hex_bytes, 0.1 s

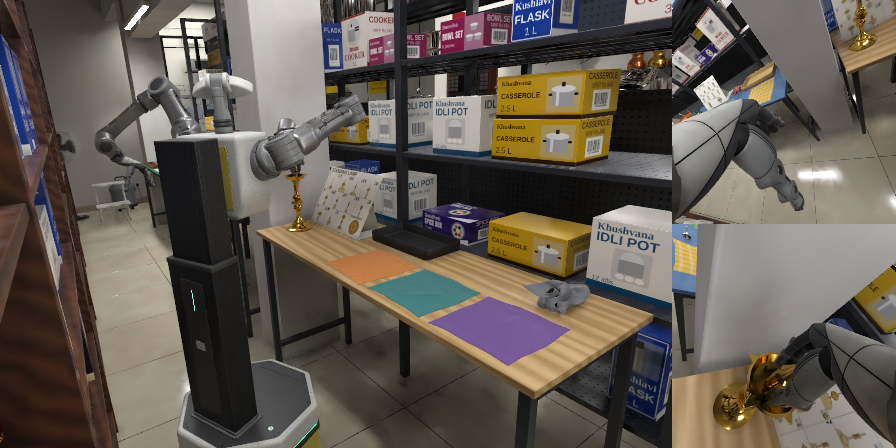R -214 316 2005, 0 100 0, 22 0 98, 36, tips 14 24 134, 26 77 136, 7 77 135, -11 44 71. L -909 327 1900, 0 100 0, -55 0 -84, 104, tips 9 10 133, 25 -112 135, 7 -113 135, -11 -113 131. Base. Camera 597, -2 28 96, 100 6 0

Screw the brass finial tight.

8027FE7FA7FD7FD665A4E800800800800800800800800800800800800800800800800800800000800800800800800800800800800800800800800800800
